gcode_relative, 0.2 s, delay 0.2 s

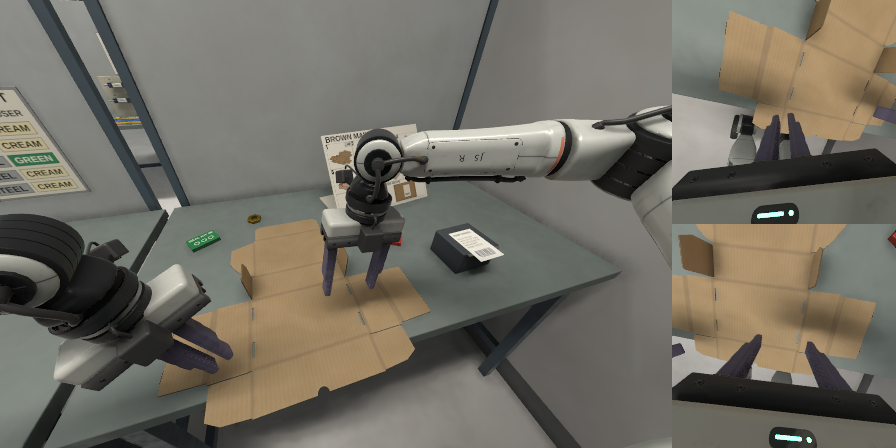R 425 -133 913, -1 12 -99, 0 -99 -12, 82. L 361 109 899, 6 -28 -96, 42 -86 28, 15. Base. Camera 154 -25 1275, 77 -23 -59, -28 -96 0

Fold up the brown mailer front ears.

T1 G91 G1 X7.1 Y8.1 Z-41.4 A-1.2 B0.0 C0.1 S89.6
T2 G91 G1 X4.9 Y-8.1 Z4.3 A3.8 B2.8 C19.5 S94.9
